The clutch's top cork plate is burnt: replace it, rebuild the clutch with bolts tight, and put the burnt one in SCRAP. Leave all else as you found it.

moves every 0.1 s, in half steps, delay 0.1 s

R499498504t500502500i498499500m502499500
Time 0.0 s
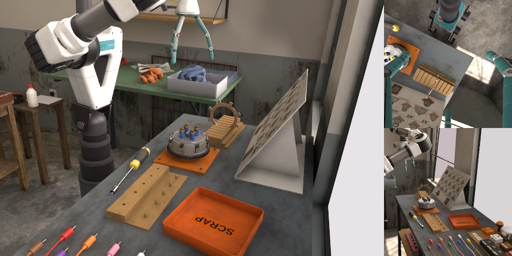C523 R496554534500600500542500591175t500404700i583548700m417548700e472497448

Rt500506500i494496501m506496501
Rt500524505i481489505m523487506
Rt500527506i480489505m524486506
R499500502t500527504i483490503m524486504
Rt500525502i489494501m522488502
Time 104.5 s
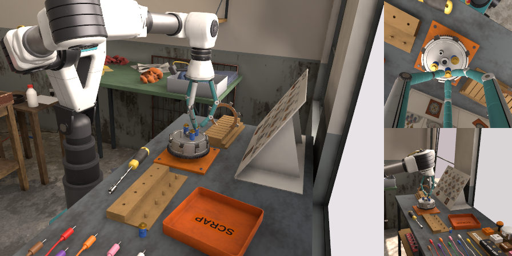C523 R508594472500600500551500586017t500486699i513507700m487507700e444515406

R499498502500662500500
R500498503500662500500e495464514
R499498502500662500500
R499498502500662500500e492458517
R498498503500662500500
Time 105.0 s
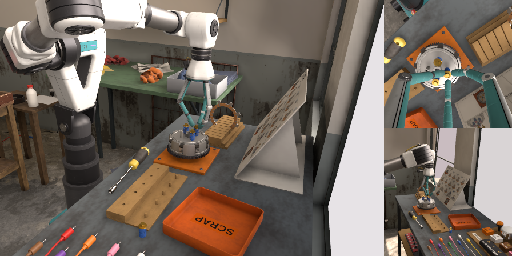C523 R508594471500600500600500492017t500486699i513507700m487507700e443508408

R498498503498662499500
R499498504498662499500e491458521
R499500502500662500500
R500502503500662500500e492456527
R499506502500654500500
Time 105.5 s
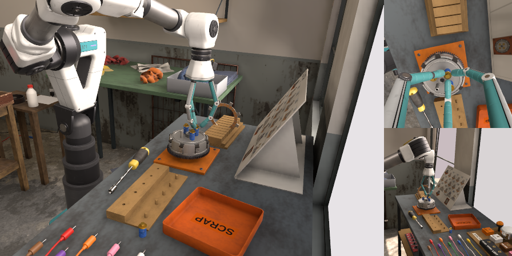C523 R508594472500600500536500407017t500486699i513507700m487507700e441499412

R498506503500612500500
R499502502498564499500
R499500502m501500500
hold
R499498504500502500500
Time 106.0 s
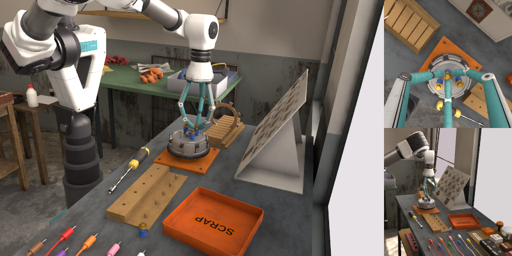C523 R508595471500600500476500403017t500486700i513507700m487508700e440493416

Rm501499499
hold
Rt500505500i495498500
R500500503
R500500503500472500500t500501500i499499500m501499500
R499502502500426500500t500505497i493495496m509495497e503524482
R498500503500380500500i492495496m510494497
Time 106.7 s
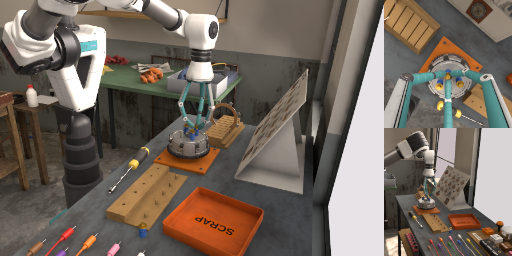C523 R508595472500600500478500403014t500488700i511507700m487508699e441494416

R498500503500352500500t500506498i492495497m510495497
R499502502500342500500t500505499i493496498m508496498e509550472
R499502502500338500500t500506499i492495497m510496497
R499502502500338500500t500507498i490494496m512495496
R499502502500336500500t500508497i489493495m513494495e507546478
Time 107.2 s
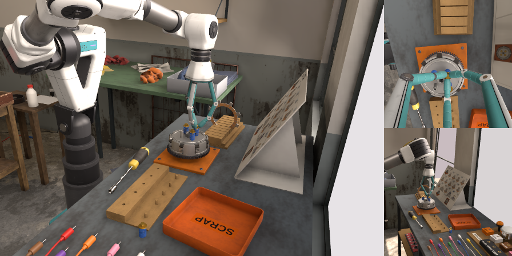C523 R508595472500600500565500424007t500491698i507505698m490504699e442501411

R500502500500336500500t500509497i488492495m514494495
R500502500500336500500t500510496i486492494m516493493
R502502501500338500500e508540486
R502502501500338500500
R502502501498338499500
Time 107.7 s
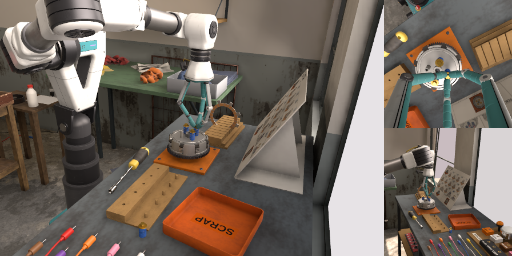C523 R507595472500600500597500526006t500491698i507504698m490504699e443510407

R502502501498336499500e507536491
R502502501498336499500
R503502502500336500500
R503502502500338500500e505532491
R503502502500338500500
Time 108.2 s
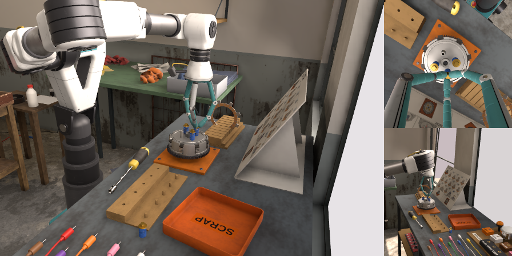C523 R507595472500600500519500598006t500491698i508504698m490503699e444517405

R503502502498338499500
R502502504498336499500e505532494
R504500505500336500500
R504502505500336500500e505528496
R504500505500338500500
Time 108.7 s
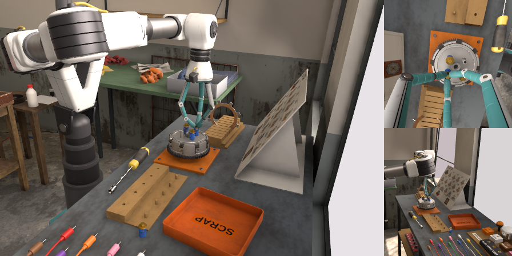C523 R507595471500600500420500560006t500491698i508505698m490504698e446522404

R501500506501338498500e499528492
R501502506500336500500
R501502506500336500500e501524496
R499502504500362500500
R499500504500412500500
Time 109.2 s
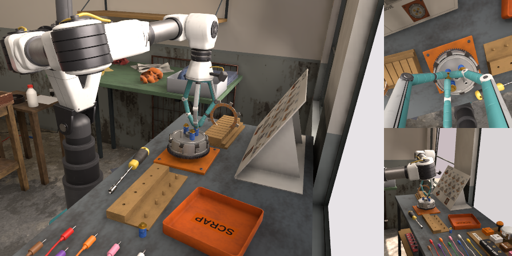C523 R508595471500600500411499454006t500492697i508505698m490504699e447527404

hold
hold
hold
R499502504501498498500
hold
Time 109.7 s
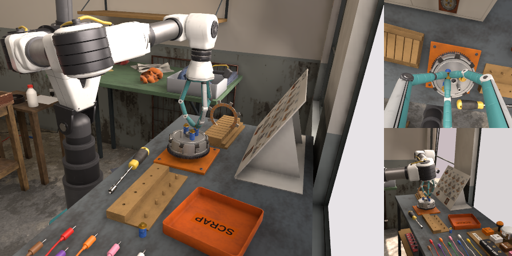C523 R508595471500600499435499424006t500492697i507505698m490505699e447528404

hold
R499500504t500510497i486491494
R499498504500508500500t500506498i490493496m512494496
R499494504500550500500t500499501i499498499m504499499
R499492504500598500500t500494502i504501501m498502501e496484499
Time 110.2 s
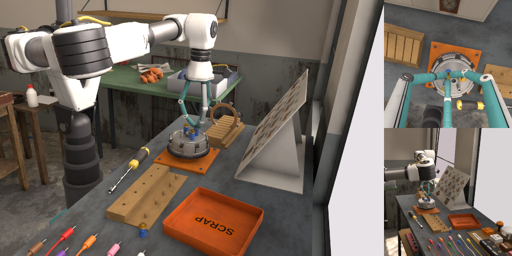C523 R508595471500600500435500424006t500492698i508506698m490505699e447529404

R499492504500638500500t500493502i505502501m497502501e494474501
R498494503500654500500i505502501e493474499
R499496502500660500500t500499500i502501501
R499498502500662500500e493478499
R499498502500662500500
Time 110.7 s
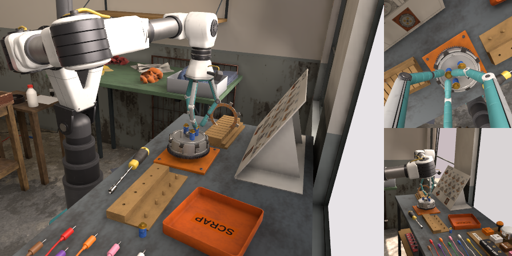C523 R508594472500600500400500498017t500485700i513507699m488507700e446524404

R499496502500662500500e492470501
R498498503500662500500
R499496502500662500500
R499500504500662500500e495472506
R500498503500662500500
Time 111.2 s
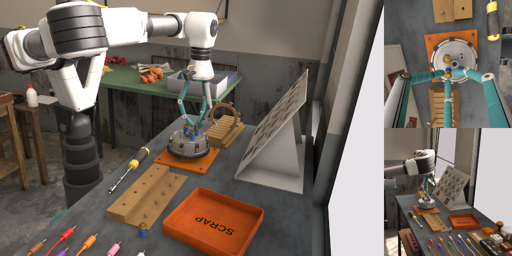C523 R507594472500600500454500589016t500486699i513507700m487507700e445519405

R500498503500662500500
R499496502500662500500e492468507
R498498503500662500500
R499498504500662500500e491460511
R499500504500662500500
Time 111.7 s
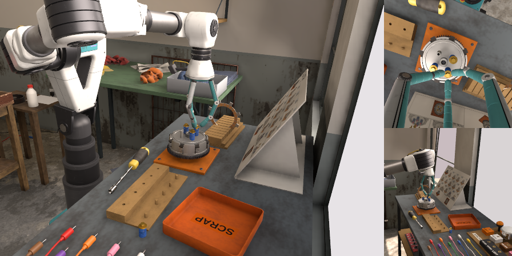C523 R508594471500600500560500580016t500486699i513507700m487507700e444513406

R499498502500662500500
R499498502500662500500e491466511
R499496502500662500500
R499498502500662500500e491458518
R500498503500662500500
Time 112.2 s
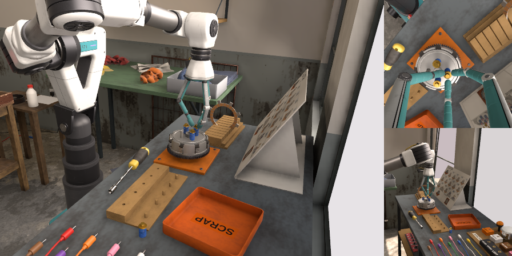C523 R507594472500600500598500480016t500486699i513507700m487507700e442505409

R498498503500662500500
R499498504498662499500e489452524
R499502502498662499500
R499506502500654500500
R499506502500614500500e496470522
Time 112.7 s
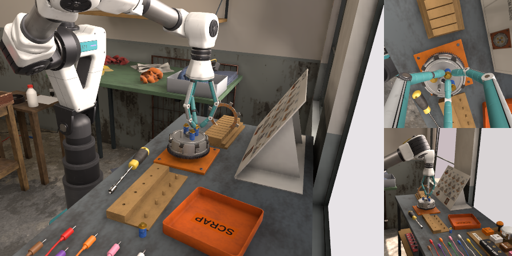C523 R508594472500600500525500403016t500486699i513507700m487507700e441496414

hold
hold
hold
hold
hold
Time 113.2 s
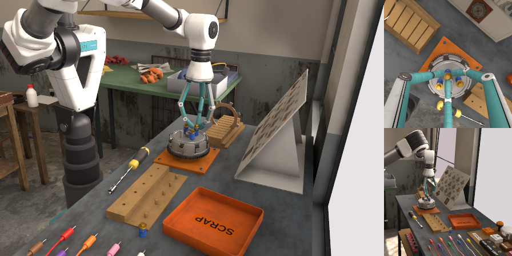C523 R508595471500600500476500403017t500486699i513507700m487508700e440492417

R499500504t500505500i495497500
hold
Rt500501500i498499499m503498499
Rt500504497i492496496m510494496
R498500503500476500500t500506497i491495496m511493496
R498500503500432500500m509495497
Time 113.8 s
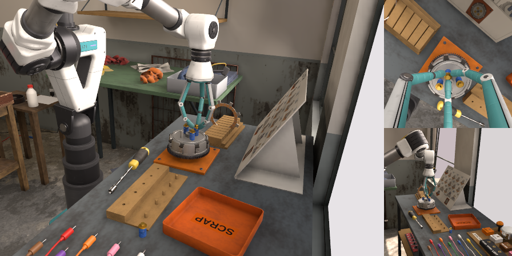C523 R508595472500600500476500403013t500488699i511506699m488507699e440492417

R500502503500388500500m507496498e506540472
R500502503500362500500t500505499i492495497m509496497
R499502502500350500500t500506498i491494496m510495496
R500502503500348500500t500507498i490493496m512494496e509550472
R500502503500346500500t500508497i488493495m513494495
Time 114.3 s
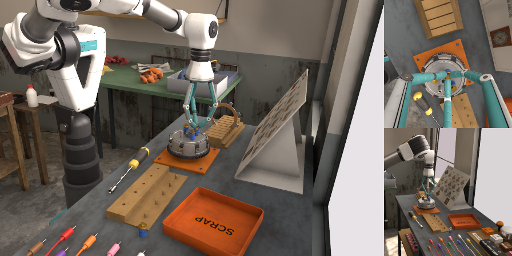C523 R507595472500600500542500409007t500490698i508505698m490505698e441498413

R500502503500348500500t500509496i487492494m515493494e507544478
R500502503500348500500
R500502503500348500500e505540481
R500502503500346500500
R500502503500346500500e505538484
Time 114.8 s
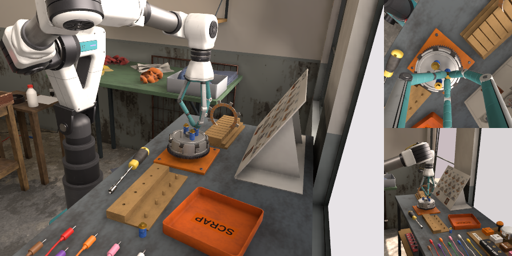C523 R507595472500600500600500491007t500490697i508504698m490504698e443506409

R502502501500346500500
R502500501500348500500
R500502503499348502500e504534488
R500500503499348502500
R500500503498346499500
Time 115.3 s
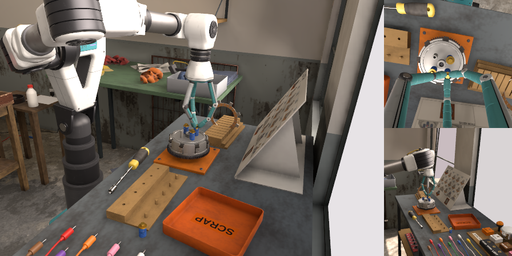C523 R507595472500600500558500582006t500490697i508505698m491503698e444513406

R500500503500346500500e505532491
R500500503500346500500
R500500503500348500500
R502500504498348499500e505532494
R500500503500348500500
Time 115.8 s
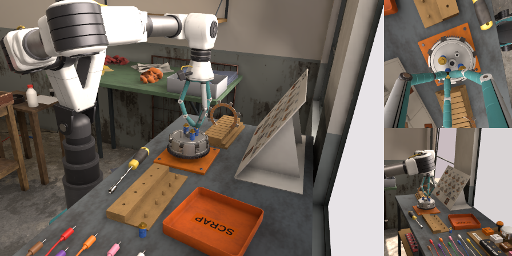C523 R507595472500600500458500591006t500491697i508505698m491504698e445519405

R500500503500346500500e502524494
R500500503500348500500
R500500503500348500500
R500500503500348500500e502528494
R500500503500372500500
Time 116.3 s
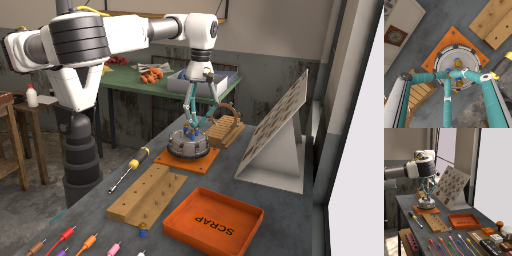C523 R507595472500600500400500509006t500491697i508505698m491504698e446524404

R500500503500418500500
hold
hold
hold
hold
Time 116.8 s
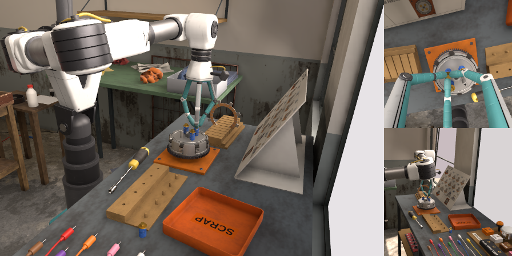C523 R507595472499600500411499454006t500491697i508505698m491504698e447527404

R500498503t500509498i486491494
R500496503500506497500t500504499i491494496m509496496
R500494503500540497500t500496501i501500499m500501499e494488498
R500492503498582499500t500490502i508504501m493505501
R500492503500614500500t500490503i509505502m492505502
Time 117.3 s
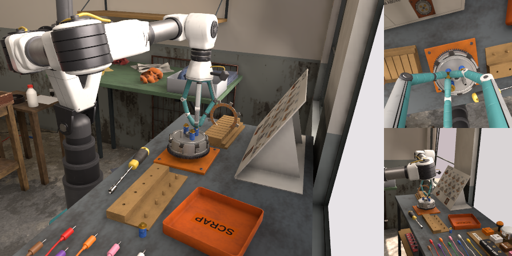C523 R507595472500600500409500458007t500490697i508505698m491505698e446527404

R499496504500628500500t500494502m493504502e496480502
R499500502500632500500t500498500
R499502502500628500500
R498510503500594500500
R499516502
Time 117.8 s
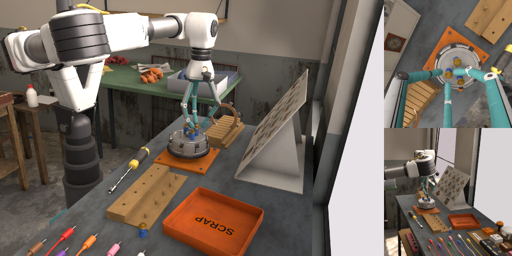C523 R508594472500600500408500539027t500480699i517510700m483510700e446523404

R499520502
R499520502e498508496
R499514504
R499508504
hold
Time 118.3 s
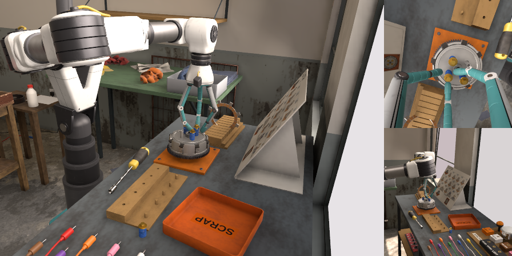C523 R508598471500600500419500559027t500480699i517510700m483510700e446523404

hold
hold
Rt500505500i495496500m505497500
Rt500511500i491494500
Rt500505501i495497500m505497500
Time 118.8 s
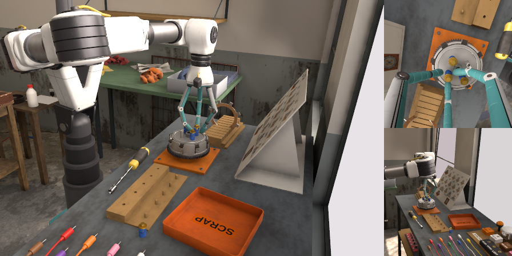C523 R508598472500600500419500559021t500483699i515508700m485508700e446523404

Rt500505500m505497500
Rt500503499i494497498m504498499
Rt500508497i488493496m509495496
Rt500510496i485491494m512493494
hold
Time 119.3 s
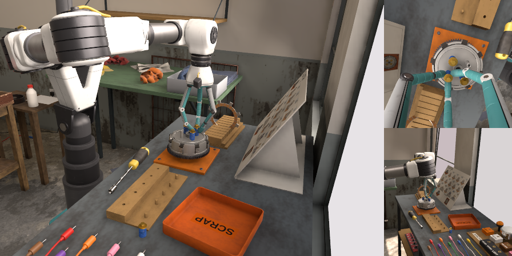C523 R508599472500600500419500559012t500489699i511507700m489506700e446523404

R498496503
R498492503
R499490502
R500488503
R500488503
